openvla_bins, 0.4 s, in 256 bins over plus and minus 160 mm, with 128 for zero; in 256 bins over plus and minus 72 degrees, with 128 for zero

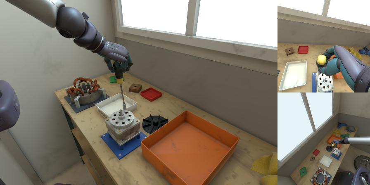R -78 -94 607, -1 60 80, 97 -18 15, 26, tips 15 23 126, 23 64 124, 4 64 125, -10 40 66, -22 39 59. Base. Camera 1360, -5 -86 -51

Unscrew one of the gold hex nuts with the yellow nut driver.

130 129 123 132 127 130 30 128 128 128 128 128 128 128 128 128 128 128 128 128 128 128 128 128 128
